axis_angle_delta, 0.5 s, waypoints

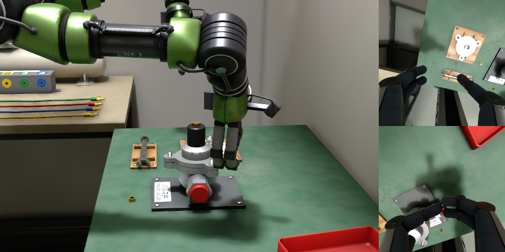R 488 -206 109, 0 1 -100, -35 -93 -1, 0, tips 0 -8 128, 12 8 130, -12 8 131. L 417 223 201, 0 0 -100, 17 -98 0, 58, tips 0 38 145, 12 -37 146, -12 -37 146. Base. Camera 366 -1021 457, 6 95 -32, 100 -6 0

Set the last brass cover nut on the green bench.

right position: 0.6 -1.7 -9.2; rotation: -0.97 0.17 0.15 0.3; thumb: 0.0 0.9 -0.6; index: 0.0 -0.7 -0.5; middle: 0.0 -0.7 -0.4
left position: 0.0 0.0 0.0; gripper: 5.8; thumb: 0.0 0.0 0.0; index: 0.0 0.0 0.0; middle: 0.0 -0.1 0.0
base: 0.0 0.0 0.0
